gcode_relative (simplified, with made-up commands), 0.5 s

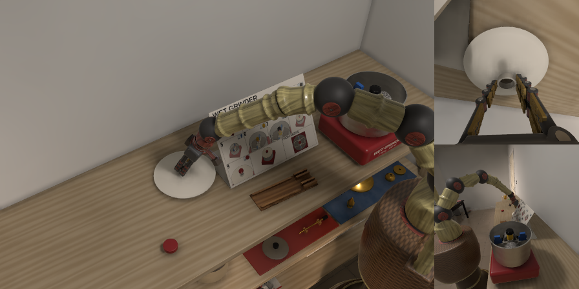R 810 323 66, 43 6 -90, -13 99 0, 46. Base. Camera -35 1078 1360, 46 -51 -73, -74 -67 -1

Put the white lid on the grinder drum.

G91 G1 X-15.1 Y36.2 Z68.0 A0.0 B0.0 C0.0 S37.1
